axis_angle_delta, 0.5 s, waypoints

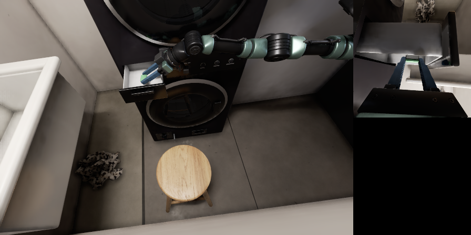R 850 -85 853, 81 -10 -58, 12 99 0, 36. Camera 738 425 1338, 1 -52 -85, -99 11 -8

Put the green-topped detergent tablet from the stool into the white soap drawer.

position: 0.5 -0.2 -3.0; rotation: 0.00 0.00 1.00 1.0; gripper: 3.1
